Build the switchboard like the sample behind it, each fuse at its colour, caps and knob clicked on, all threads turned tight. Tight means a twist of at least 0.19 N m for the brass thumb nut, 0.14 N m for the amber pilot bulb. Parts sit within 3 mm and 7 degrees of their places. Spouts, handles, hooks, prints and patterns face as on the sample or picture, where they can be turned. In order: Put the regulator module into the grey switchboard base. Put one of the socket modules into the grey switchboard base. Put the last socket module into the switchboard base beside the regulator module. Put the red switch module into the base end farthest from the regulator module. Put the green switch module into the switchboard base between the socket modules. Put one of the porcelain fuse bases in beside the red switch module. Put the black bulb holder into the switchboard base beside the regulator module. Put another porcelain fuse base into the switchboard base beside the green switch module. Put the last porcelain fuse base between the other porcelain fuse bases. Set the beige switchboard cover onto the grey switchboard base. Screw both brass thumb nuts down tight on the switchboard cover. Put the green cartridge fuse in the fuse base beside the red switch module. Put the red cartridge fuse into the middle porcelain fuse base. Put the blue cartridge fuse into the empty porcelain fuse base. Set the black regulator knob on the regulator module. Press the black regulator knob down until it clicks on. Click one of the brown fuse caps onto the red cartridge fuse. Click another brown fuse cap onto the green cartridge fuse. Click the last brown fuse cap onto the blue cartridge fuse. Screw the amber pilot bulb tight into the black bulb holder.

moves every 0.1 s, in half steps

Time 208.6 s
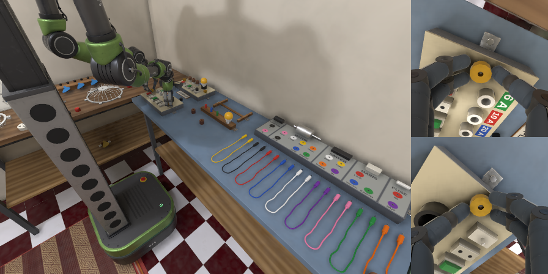C541 R448640490500600495494495400022t500480644i512519646m488520646e426554394 L410640535497600496554505584025t500523645i512481646m488481646e345554460

hold
R499498496498480501500 L499498498499480498500i500499500m500498500
R497494497500452500500 L497494497500450500500i500498500
R497490497500418500500t500499500i500502500m500501500 L497490497502416499500i500498501
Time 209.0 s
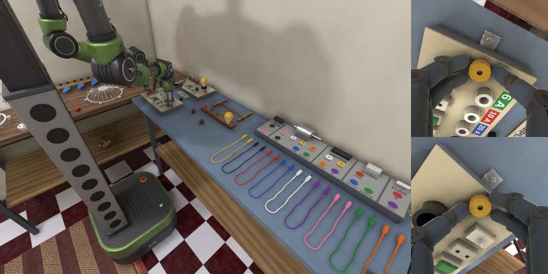C541 R448640490500600495502495400023t500480644i512519646m488520646e427554394 L410640535498600495547506588027t500523645i512479646m488479646e346554461

R497490497503392501500 L497490499502392499500
R497492497503374501500 L498492501504374500500m500499501
R496496500505362502500 L498496501504362500500
R496498500505354502500t500499500i500501500m500501500 L498498501505354502500
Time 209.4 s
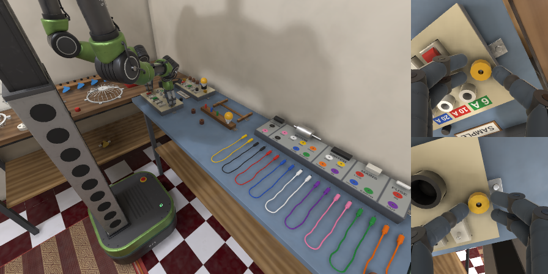C541 R448638489503600496559495419025t500479644i512521646m488521646e429553398 L410639534501600495488505599029t500524645i512478647m488478647e348554464

R497498499504352505500t500498501 L498498501505352502500
R497498499501350504500m500501500 L497500499503350503500
R497498497501350504500 L497500497503352503500
R496500495499350503500i500501500 L497500497501352502500
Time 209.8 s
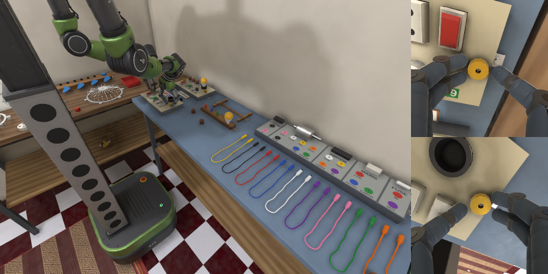C541 R448638489504600500599496486027t500477645i512522646m488522646e433551409 L410638535503600498420503560029t500524645i512478647m488478647e356554472

R498498494499352503500 L496500495499352503500
R498498494498352501500m500501500 L496498495498350501500
R498498494498352501500 L498500494498352501500
R497498493498352501500 L498498494498352501500
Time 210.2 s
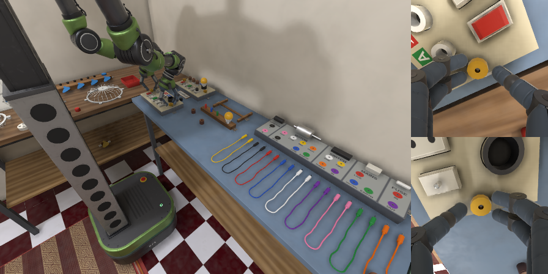C541 R448639489502600503579497561028t500477645i512522646m488522646e435547421 L410638534504600501401504485029t500524645i512478647m488478647e363554478

R498498494498352501500 L499500496498352501500
R500498494498352501500 L499500496498352501500
R500498494499352498500 L499498496498352501500
R500498496499352498500 L498500494498352501500
